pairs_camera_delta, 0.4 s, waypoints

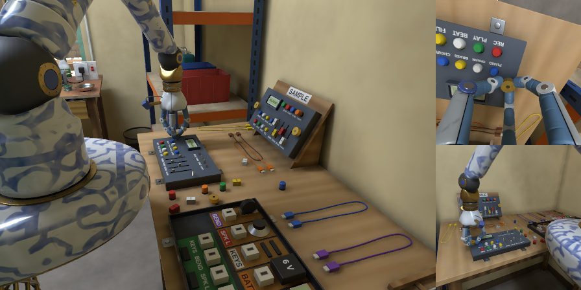R -146 -41 959, -1 90 44, -2 -44 90, 18, tips 0 -18 145, 13 9 145, -13 10 145. Base. Camera 426, 1 -90 -43

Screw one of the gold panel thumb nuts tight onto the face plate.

position x=+1 y=+0 z=-1 rotation rx=-1.0 ry=+47.4 rz=+23.2 grip=-15 thumb thumb_x=+0 thumb_y=+15 thumb_z=-7 index index_x=-17 index_y=-13 index_z=-11 middle middle_x=+16 middle_y=-13 middle_z=-11 | base forward=+0 left=+0 turn_left=+0.0
